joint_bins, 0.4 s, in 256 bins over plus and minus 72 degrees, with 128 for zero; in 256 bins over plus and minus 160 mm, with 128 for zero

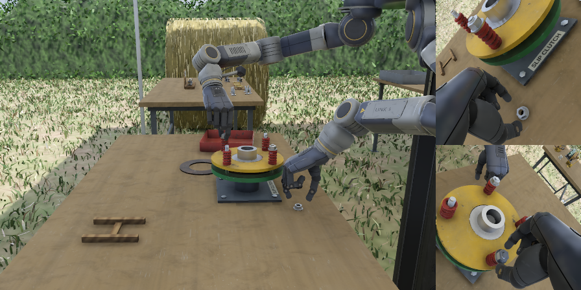R joints 28 77 -88 67 113 -74 -73, 504 -55 152, -1 1 -100, -28 96 1, 14, tips 15 26 124, 15 67 125, 6 43 74, -10 40 66, -22 39 60. L joints 75 58 -138 125 2 -58 64, 325 130 40, -1 0 -100, -94 34 1, 20, tips 15 -22 124, 15 -72 125, 6 -43 74, -10 -40 66, -22 -39 59. Torso joints 641. Base. Camera 552 992 424, -3 -96 -28, -100 3 -1

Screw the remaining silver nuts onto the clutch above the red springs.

129 128 128 128 128 128 128 36 128 128 128 128 128 128 128 128 128 128 128 128 128 128 128 128 128 128 128 128 128 128 53 128 128 128 128 128 128 128 128 128 128 128 128 128 128 128 128 128 128 128
